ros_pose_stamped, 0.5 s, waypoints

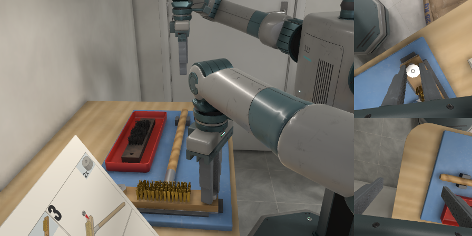R 444 -346 169, 0 0 -100, 20 98 0, 128. L 483 239 57, 0 0 -100, 61 80 0, 27. Camera 613 765 505, -11 -89 -44, -99 14 -4
right_pose: {position: {x: 0.4436, y: -0.3458, z: 0.1687}, orientation: {x: -0.099, y: -0.995, z: 0.001, w: 0.002}}
right_gripper: {position: 0.1280}
left_pose: {position: {x: 0.4826, y: 0.2387, z: 0.0569}, orientation: {x: 0.319, y: 0.948, z: -0.001, w: 0.002}}
left_gripper: {position: 0.0269}

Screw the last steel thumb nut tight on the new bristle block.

right_pose: {position: {x: 0.4436, y: -0.3455, z: 0.1688}, orientation: {x: -0.099, y: -0.995, z: 0.001, w: 0.002}}
left_pose: {position: {x: 0.4824, y: 0.2390, z: 0.0633}, orientation: {x: 0.322, y: 0.947, z: -0.001, w: 0.001}}
left_gripper: {position: 0.0449}
